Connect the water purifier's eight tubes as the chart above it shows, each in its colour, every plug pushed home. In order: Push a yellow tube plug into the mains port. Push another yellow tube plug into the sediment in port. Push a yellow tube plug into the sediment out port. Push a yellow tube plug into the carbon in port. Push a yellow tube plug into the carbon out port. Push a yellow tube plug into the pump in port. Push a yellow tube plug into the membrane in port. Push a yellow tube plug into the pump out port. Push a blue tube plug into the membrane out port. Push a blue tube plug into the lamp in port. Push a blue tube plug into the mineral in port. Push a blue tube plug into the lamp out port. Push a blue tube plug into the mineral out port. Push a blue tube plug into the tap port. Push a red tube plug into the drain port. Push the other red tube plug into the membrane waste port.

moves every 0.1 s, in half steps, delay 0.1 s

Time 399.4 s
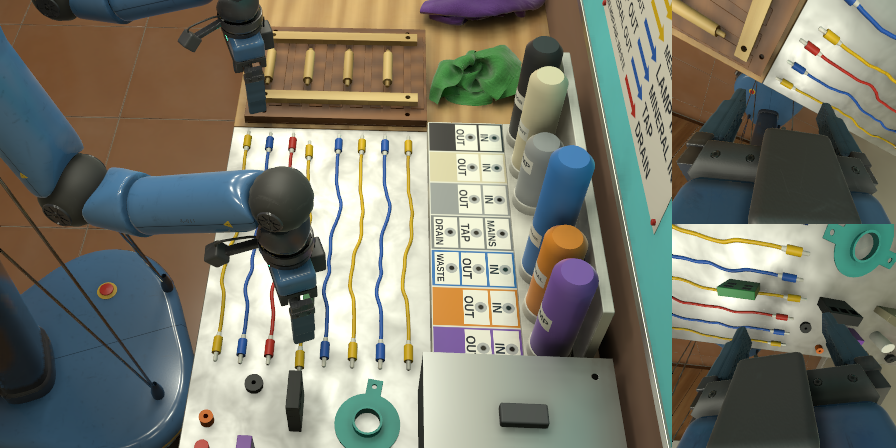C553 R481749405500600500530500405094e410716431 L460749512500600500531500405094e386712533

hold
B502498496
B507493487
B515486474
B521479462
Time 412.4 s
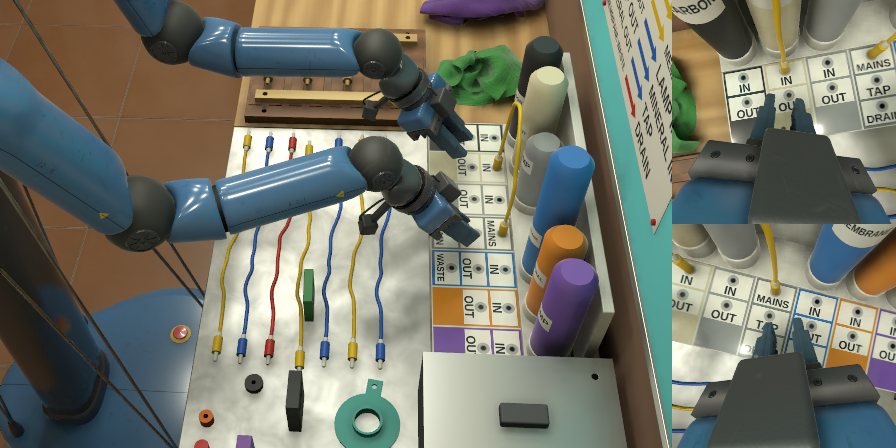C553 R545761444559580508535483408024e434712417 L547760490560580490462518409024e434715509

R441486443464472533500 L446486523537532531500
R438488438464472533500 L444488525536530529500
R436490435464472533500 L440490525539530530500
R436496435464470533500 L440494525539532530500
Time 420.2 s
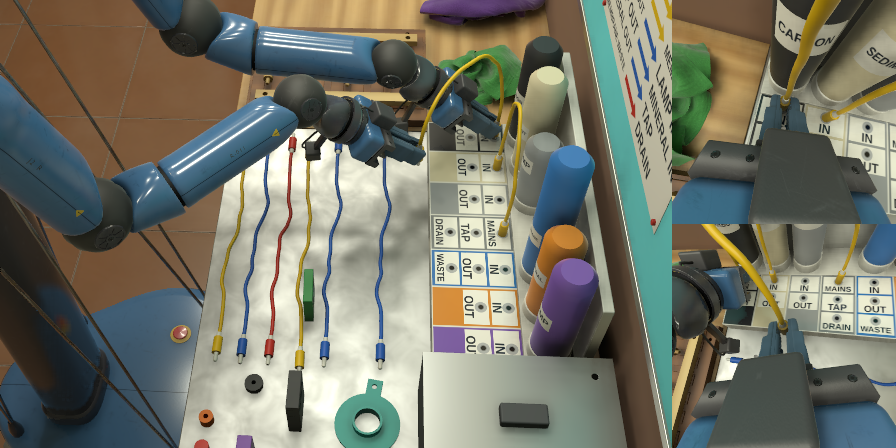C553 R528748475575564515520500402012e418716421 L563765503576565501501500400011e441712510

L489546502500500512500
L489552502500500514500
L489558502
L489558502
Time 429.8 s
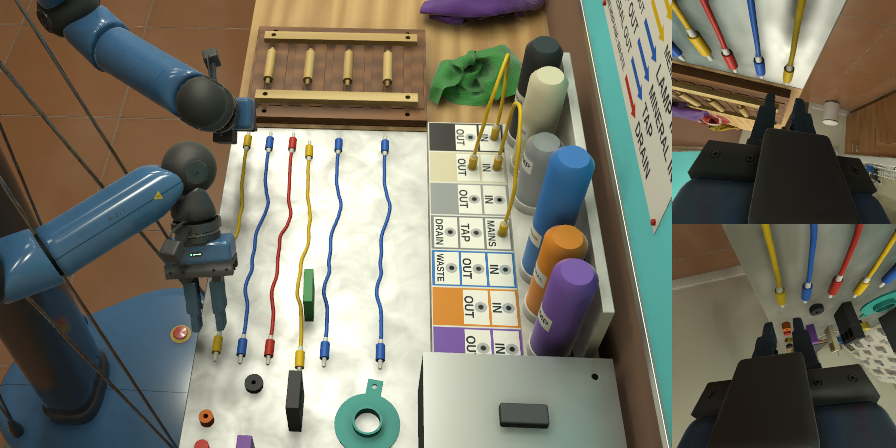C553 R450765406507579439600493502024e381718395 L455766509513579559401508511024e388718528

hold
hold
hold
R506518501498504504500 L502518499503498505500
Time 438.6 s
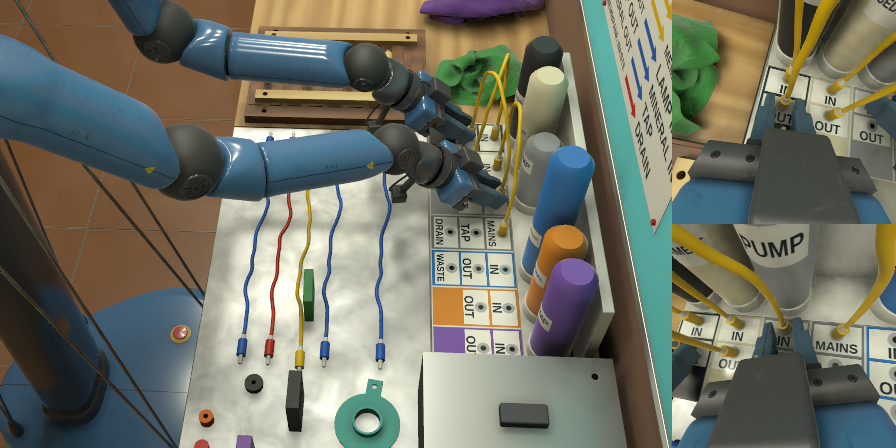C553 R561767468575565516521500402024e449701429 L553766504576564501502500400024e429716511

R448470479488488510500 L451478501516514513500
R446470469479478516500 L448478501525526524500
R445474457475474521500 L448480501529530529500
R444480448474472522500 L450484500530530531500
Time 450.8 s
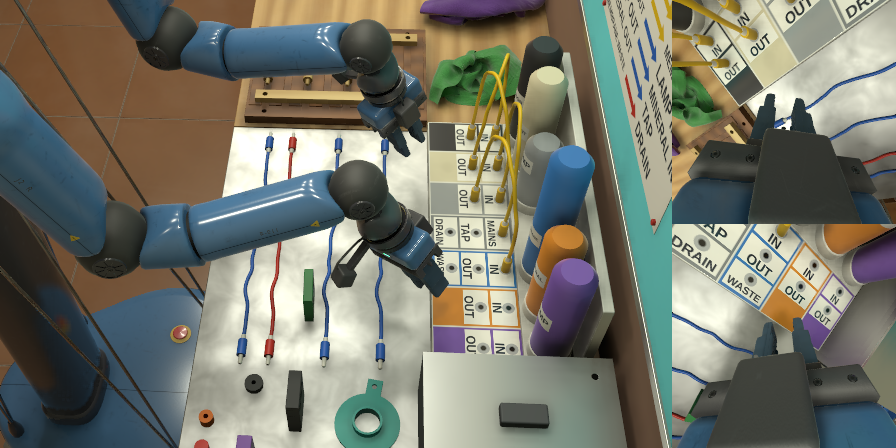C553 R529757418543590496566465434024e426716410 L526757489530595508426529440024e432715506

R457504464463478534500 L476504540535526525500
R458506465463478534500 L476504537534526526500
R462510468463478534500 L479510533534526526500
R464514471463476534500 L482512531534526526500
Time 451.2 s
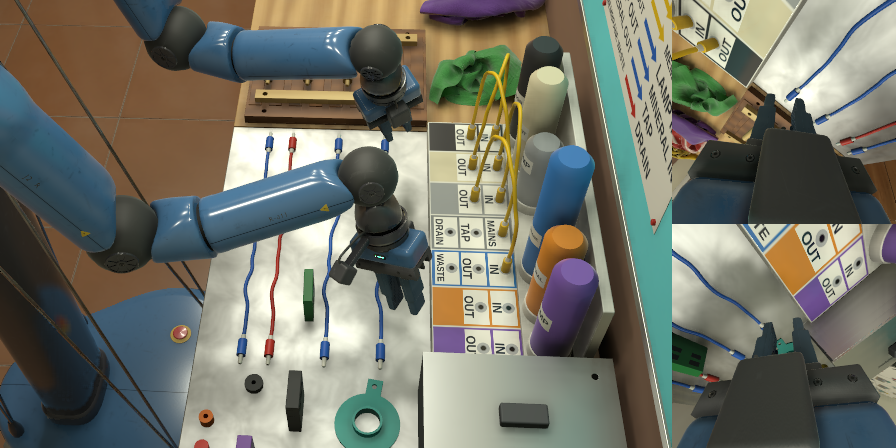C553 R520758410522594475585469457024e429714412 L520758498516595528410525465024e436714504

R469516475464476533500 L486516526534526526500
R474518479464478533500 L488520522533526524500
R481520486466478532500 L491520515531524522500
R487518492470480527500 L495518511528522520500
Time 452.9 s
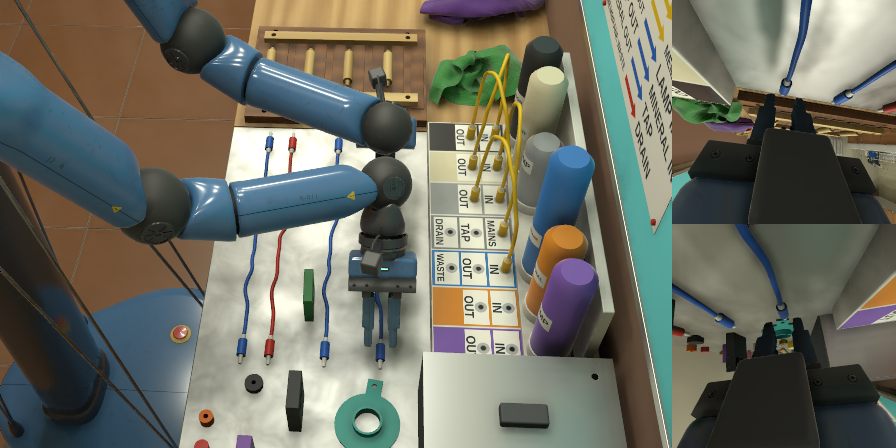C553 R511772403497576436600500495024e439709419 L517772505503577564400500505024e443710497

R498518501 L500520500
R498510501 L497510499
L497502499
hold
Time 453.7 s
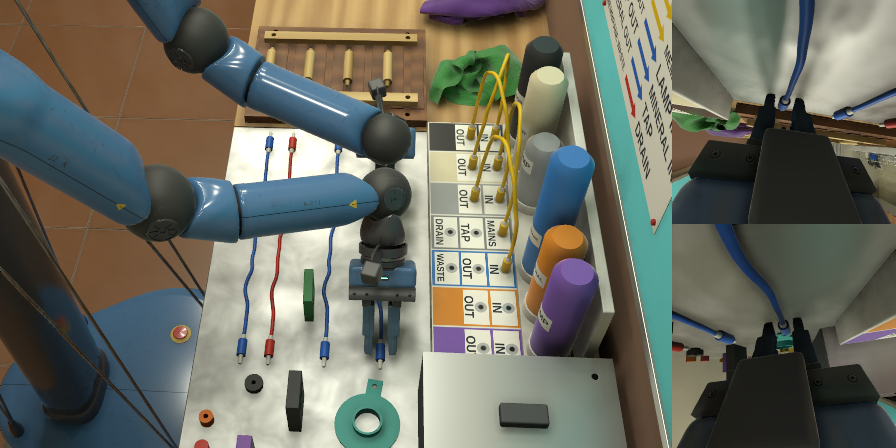C553 R512777403497577436600500495024e440709419 L517777505504576564400501505024e444709497

L503502501
hold
hold
hold
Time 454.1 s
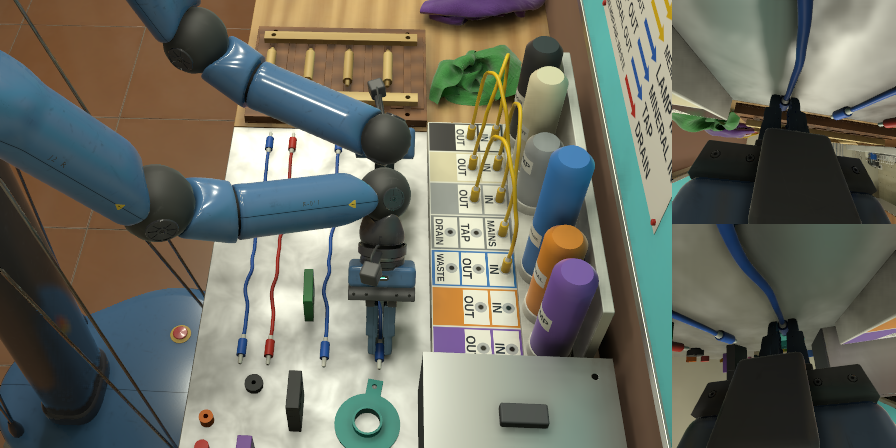C553 R511777403497577436600500495012e440709419 L517777505503576564400500505012e444709497

R501484502506506494500 L500486500493496497500
R504466502511512488500 L502468499487492492500
R504456502516520480500 L504456495478486485500
R507454503521526474500 L503454493471478481500
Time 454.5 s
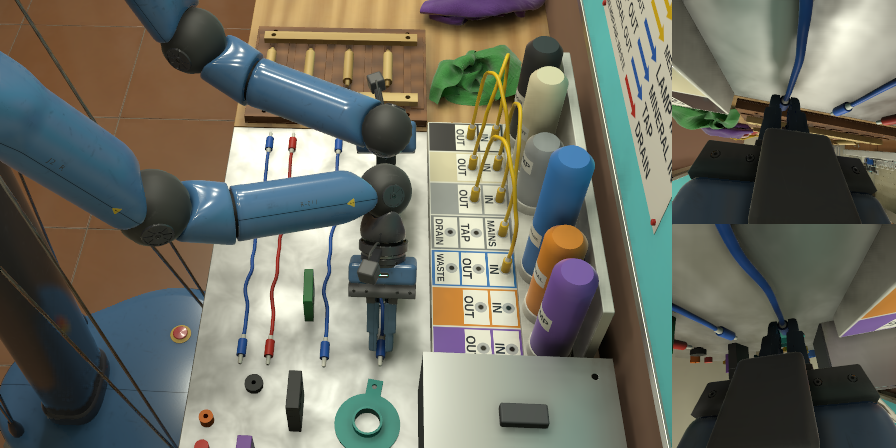C553 R512773403498580439599495491012e438710418 L517773505504579561400503502012e442710498

R512456504525530469500 L506454487469476478500
R516458506527532468500 L512458478469476478500
R522464505527530468500 L512464468467476479500
R527470504527530468500 L517468460467474479500
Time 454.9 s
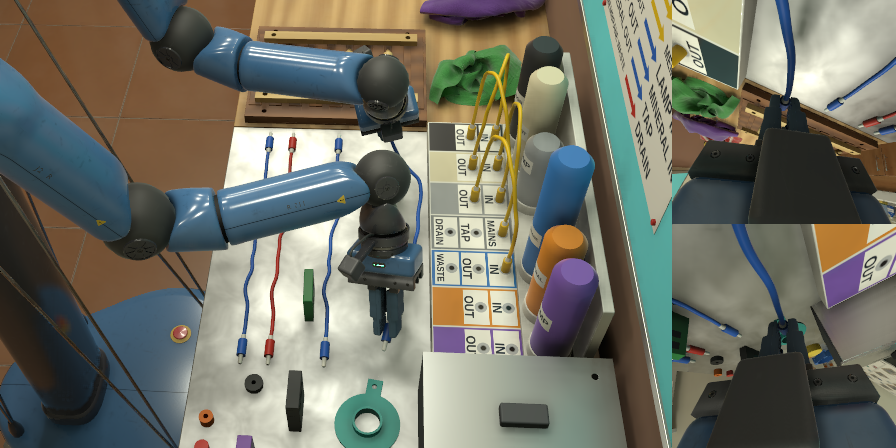C553 R515763404506589455591477466012e433712414 L519763501509591541403518482012e438713503

R530474502527530468500 L518474450467474479500
R532476501527530468500 L518478440466476477500
R533480500527530468500 L519482430466476477500
R535484499527530468500 L521484422466476477500
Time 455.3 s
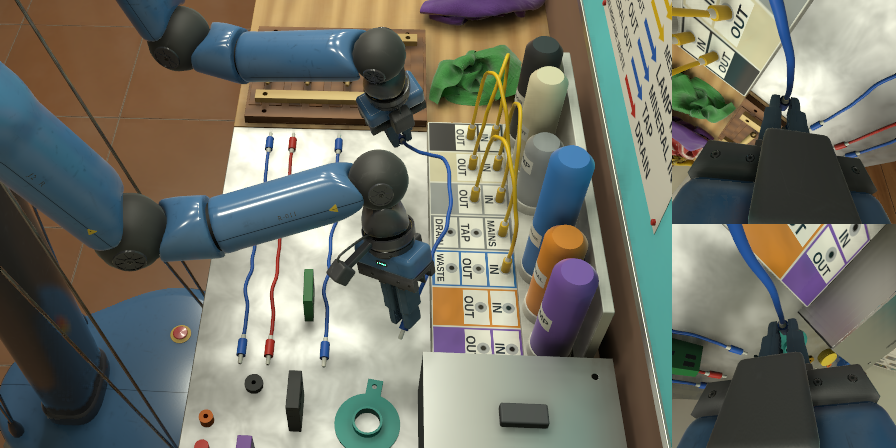C553 R521757405520594471573467441012e431713411 L523757490519596519413526458012e436714504

R539490498527530468500 L522488414466476477500
R541492497527532468500 L522492406466476477500
R542494494527532468500 L525496403467476476500
R545496492527530468500 L527498403467476476500
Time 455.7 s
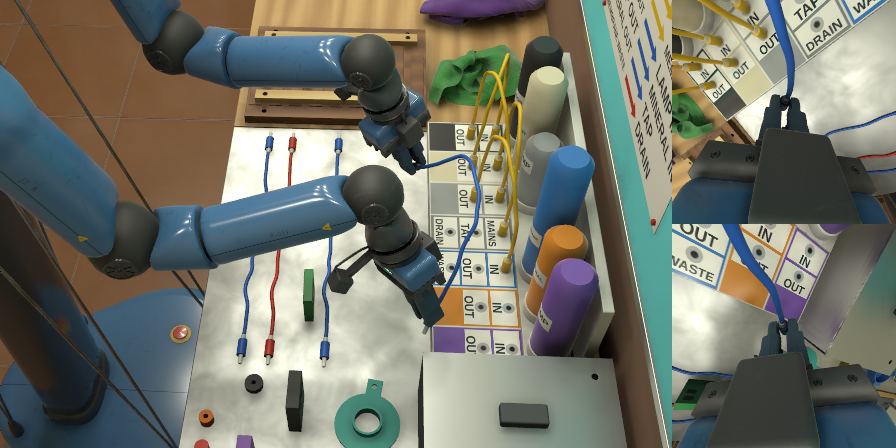C553 R530755404537591484547466419012e429714409 L528755471534594500428526436012e435714501

R547500491526530466500 L529500402466476477500
R546502489526530466500 L531500405466476477500
R548504490527530468500 L534504413466476477500
R551506490527530468500 L537506425466476477500
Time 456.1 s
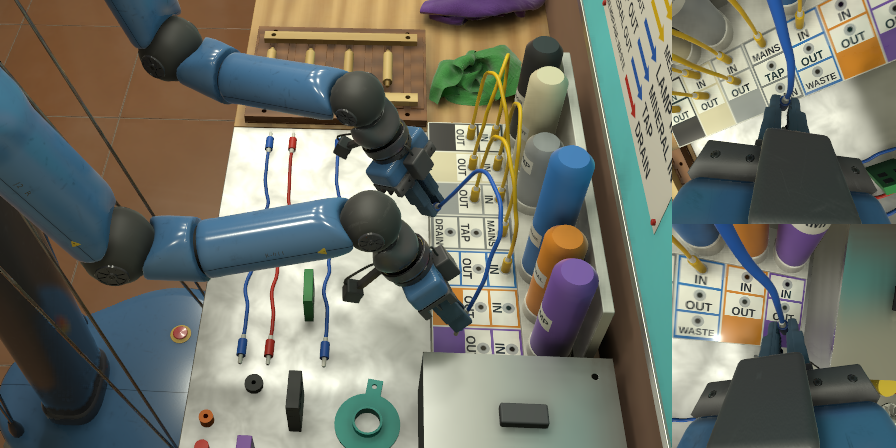C553 R540754402556582491519477405012e428715407 L534755450552584485447518418012e434713497

R549508491525528469500 L538508441469478478500
R543508493520524472500 L537508459472482480500
R536506496515518478500 L531506477480486484500
R525504498512512485500 L523504492485490488500
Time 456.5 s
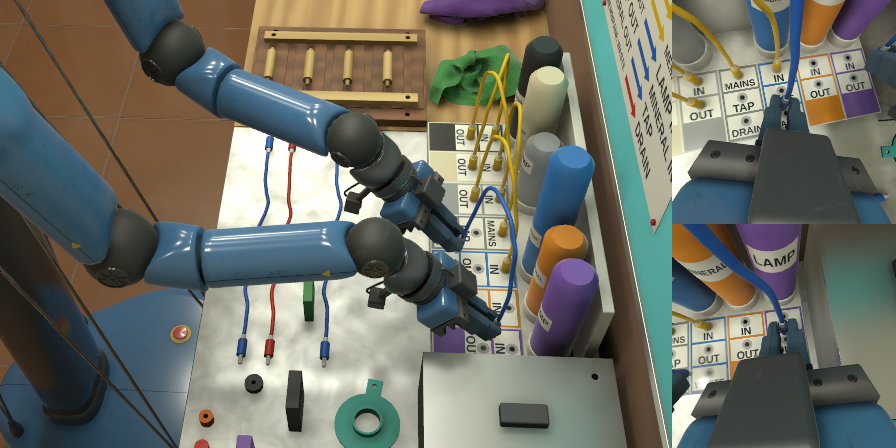C553 R551756400572569491494494400012e429714406 L542756436567570476463504407012e436712493

R512500500507506493500 L513502498493494493500
hold
R500498500 L498498501500500500500
hold
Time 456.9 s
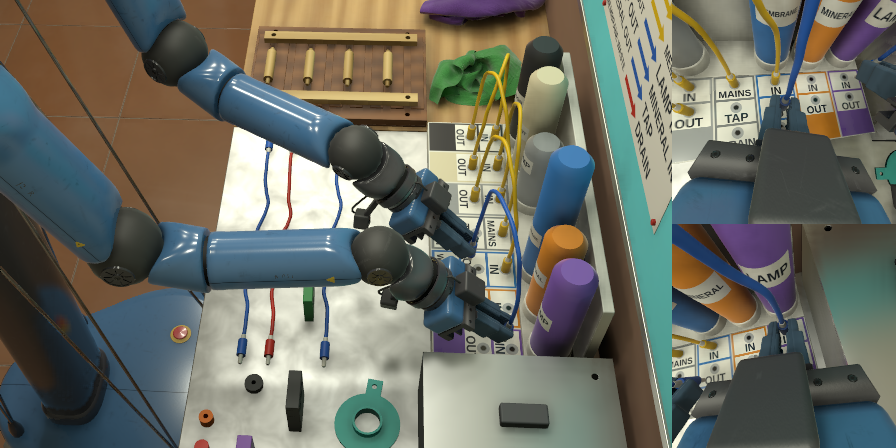C553 R555757400576564491488501401012e430714406 L546757435573564476468500405012e436711493

hold
R509508499 L512508500
R516514499497502499500 L522516500
R516518499 L520518501
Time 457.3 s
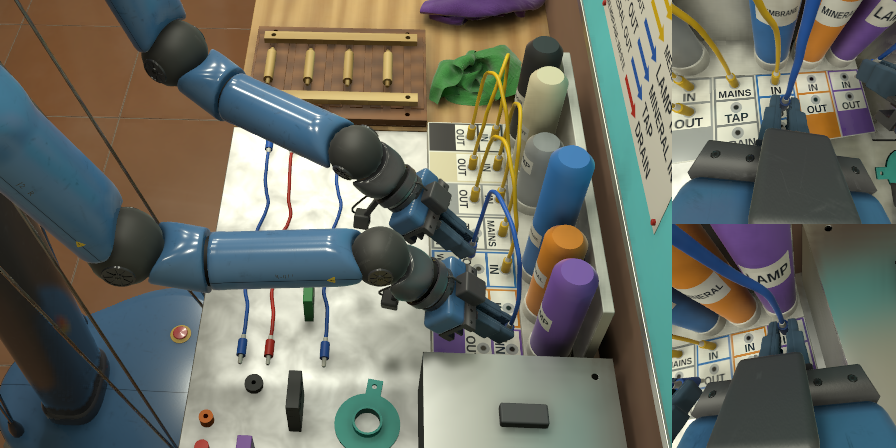C553 R555757400576564491488501401012e431714406 L546758435572564475468499405012e437711492

R511520502 L513518501500498500500
R506516501 L506516501
R500514500 L500514500502500499500
R497512499 L498512501
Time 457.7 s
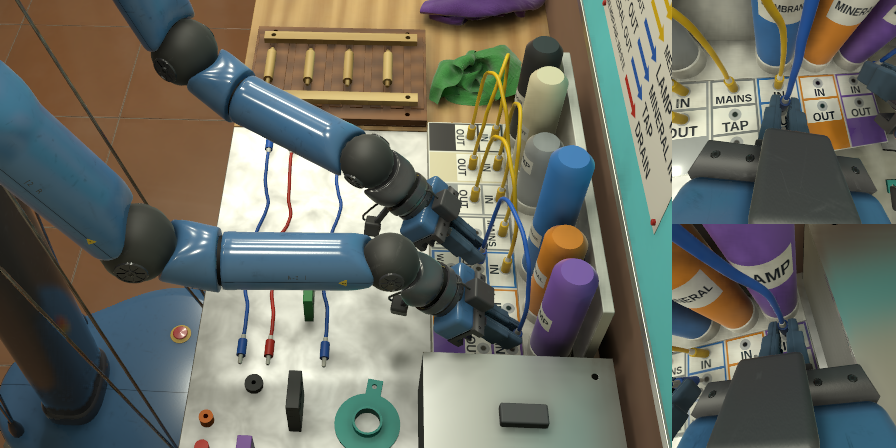C553 R558762399576564490487499401012e434712406 L550762435573565476469499405012e441709491

R497512499 L499512498501500502500
R500514500 L500514500
R499518498499500503500 L498518501502500503500
R499516498
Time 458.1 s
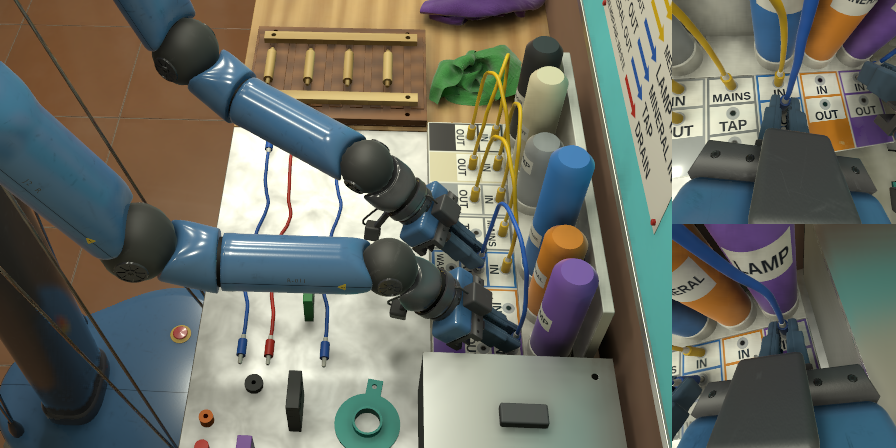C553 R558764400576564490487500401012e435712406 L550764435573565476469500405012e442708490

R499516498501500504500 L499516503
hold
hold
R498524497500500507500 L498524504502500506500
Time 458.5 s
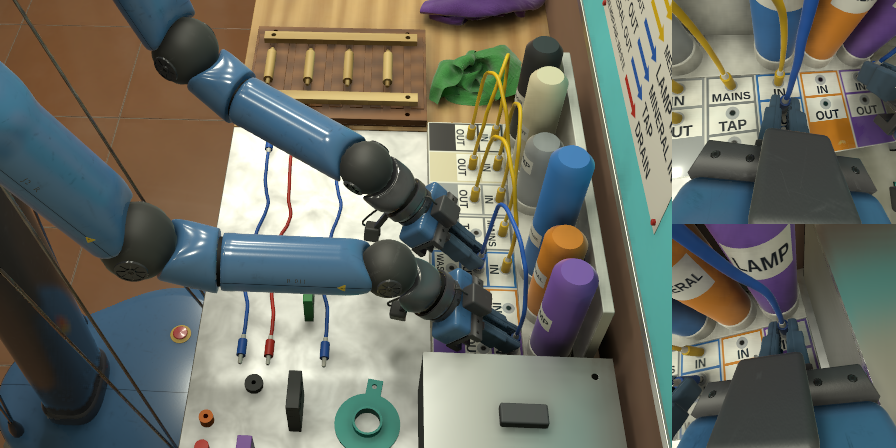C553 R558764400577563490487500401012e435712406 L550765435573564476469500405012e442708490

R498534497 L498532504503500508500
R498540497501500509500 L498540504
R497548495500500512500 L498550504504498509500
R497556495500502514500 L498556504506500513500
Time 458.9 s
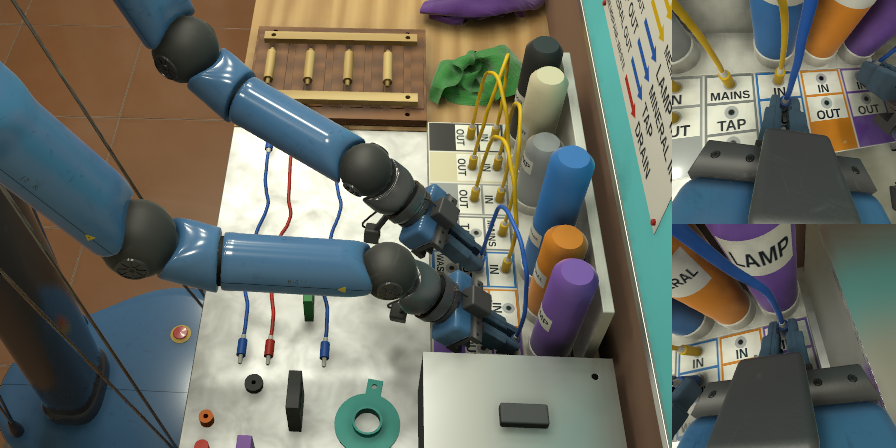C553 R558765400577563490488500401012e437711406 L550766435573564476469500405012e443707490

R497562495501502516500 L498562504507500514500
R497560495 L499558506
R497548495502500513500 L496548505
R498524497500500507500 L498524504503500508500
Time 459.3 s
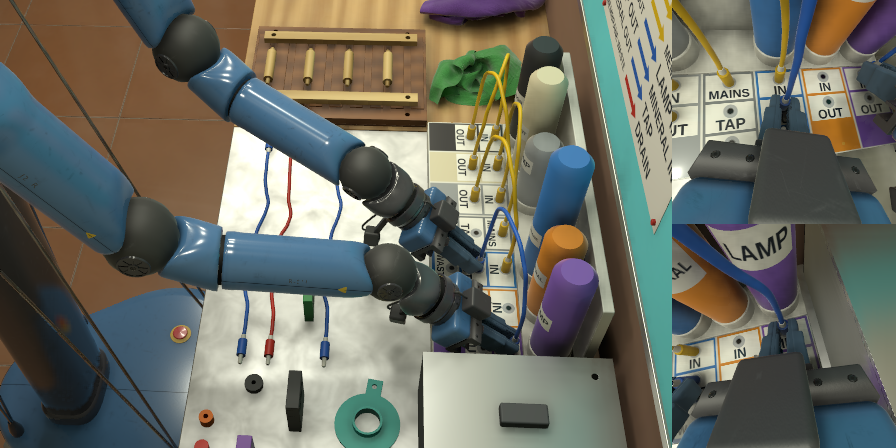C553 R558767400576564490487500401012e438710406 L550767435573564477469501405012e444707489

R499498498500500500500 L499500503499500503500
R499492498 L499494503500500500500
hold
hold
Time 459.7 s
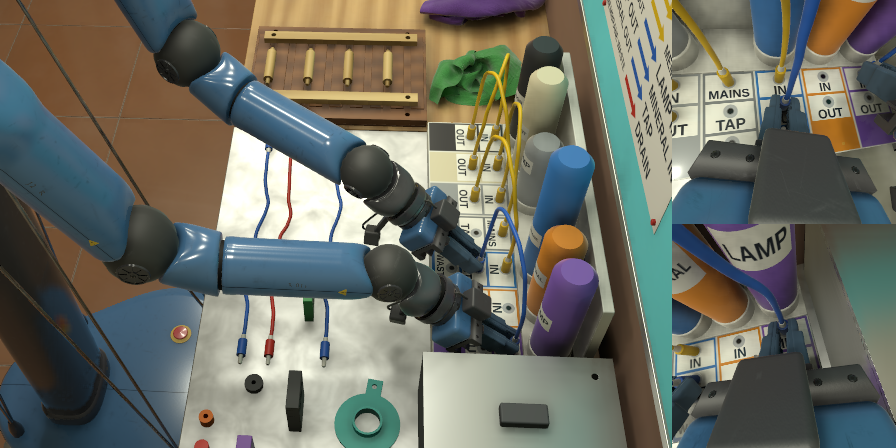C553 R558767400576564490488500401012e434713406 L550767435573565476469500405012e441709491

R501496497499500498507 L500496500500500500507
R499498498497500499512 L498500501500500500512
hold
hold
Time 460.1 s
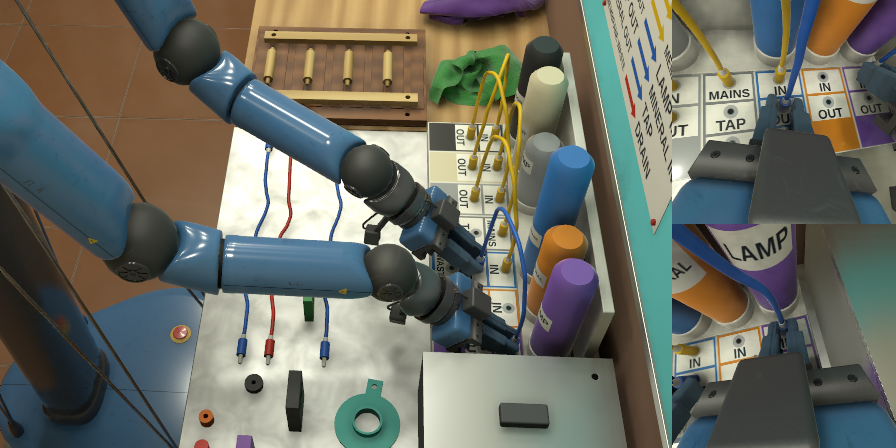C553 R558767400576564490488499401012e435712406 L550767435573565476469500405024e442708490

R499500498500500500500
R497500499 L496500501
R479490502499498503500 L480492506504500502500
R457482504494496506500 L461482514508504504500
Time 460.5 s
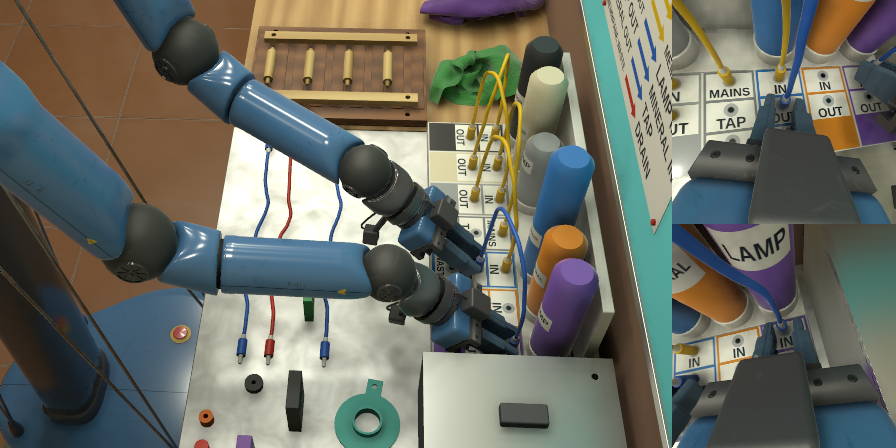C553 R557766399576564490488499401024e435712406 L549767435572565476469500405024e441709490

R447480504487486516500 L450478526517512511500
R445480503479474526500 L448480537526520518500
R442480502473470532500 L447480547531524522500
R437484503471470533500 L445482558535526525500
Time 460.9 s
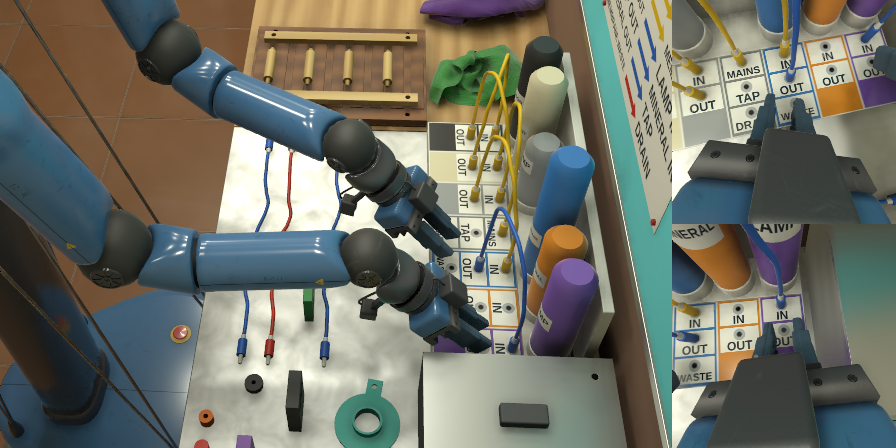C553 R545762400567574492503486401024e427715406 L538762442563575480458511410024e434713495

R431486504473468535500 L440486566535526525500
R427486505473468535500 L436488573535526525500
R417488504471468536500 L427488579535526525500
R408492505471468536500 L422490585535524525500
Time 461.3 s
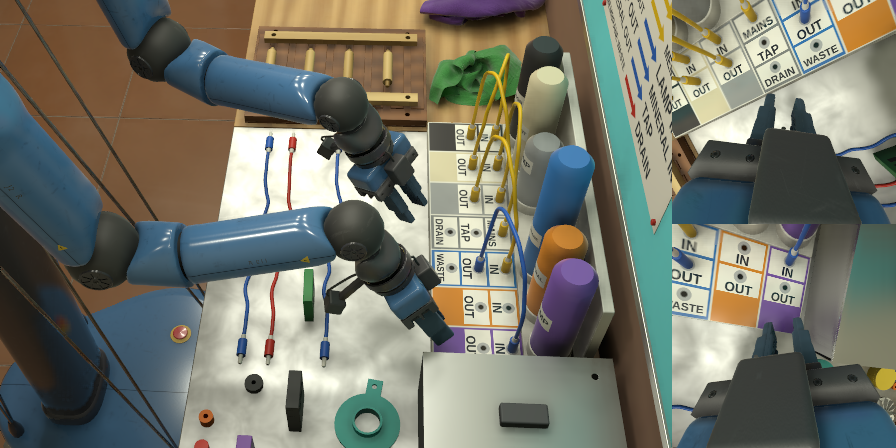C553 R530758401549586488532470410024e422717407 L524759457545589491438523425024e429716500

R402494507473468535500 L417494588535524525500
R397496508473470535500 L414496588535526525500
R395498507471470533500 L413498586535526525500
R393502508471470533500 L410502585535524525500
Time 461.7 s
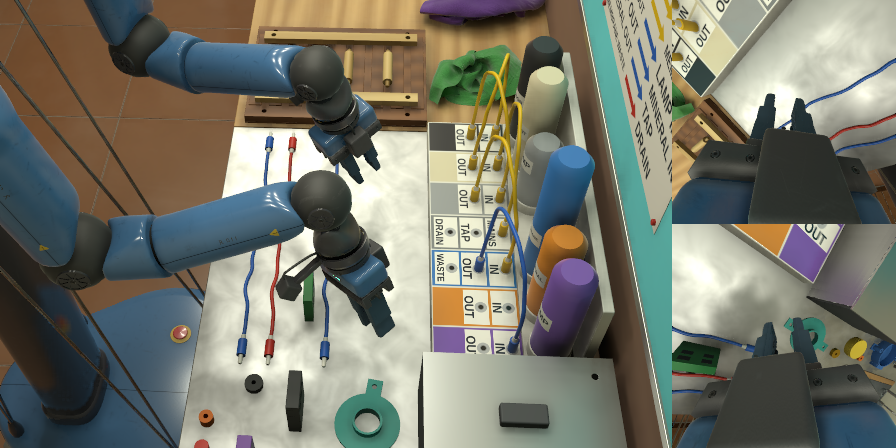C553 R508757403529593478560464428024e414719408 L505757476528596508420528446024e421718506

R390506508473470535500 L408504582535524525500
R389508506473470535500 L407506580535524525500
R392510506473468535500 L410510574537524524500
R397514508471468536500 L412514567537526524500
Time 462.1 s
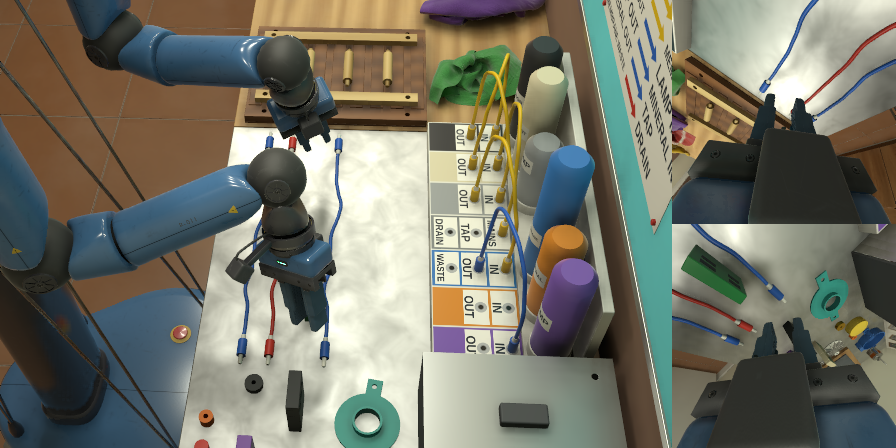C553 R484758404513592464583470452024e402720407 L485758493514595529408523469024e409720511

R406518507470468534500 L421516559536528522500
R420520505473468532500 L434518548534528519500
R440522503477468527500 L449520536530526516500
R461522502478470521500 L466520525526524514500
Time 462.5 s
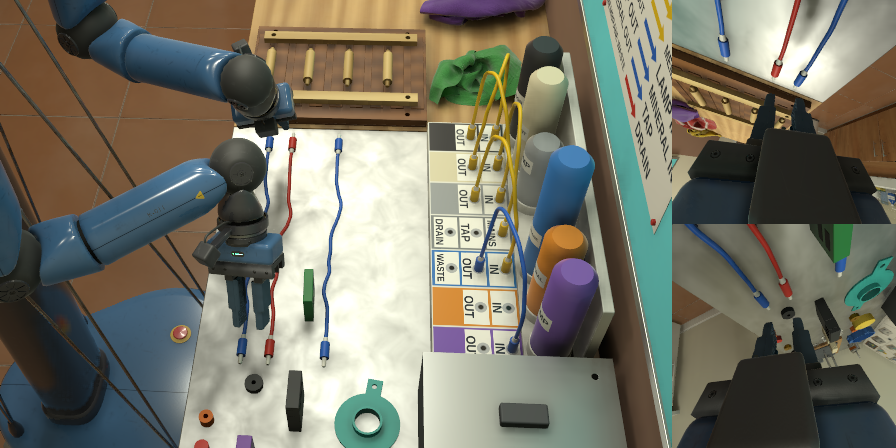C553 R464762406502584446597485480024e392720404 L468762505509586551401513495024e397720518

R478518503482476517500 L483518514522520512500
R491512501489484512500 L493514504515514509500
R498506501496492508500 L500506500508506504500
R500502500 L500502500
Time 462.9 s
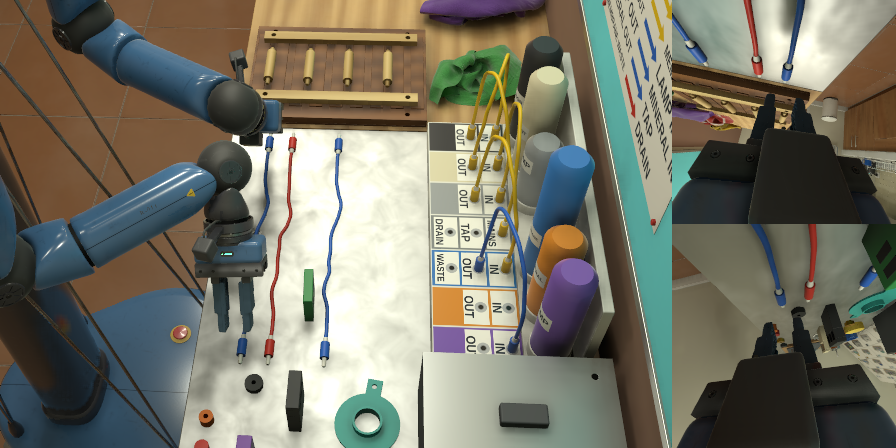C553 R460765406503578437600495498024e390720402 L465765508510578561401505510024e395719521

hold
hold
R502518499498502501500 L502518499501498502500
R505538497498502504500 L503538498503496505500
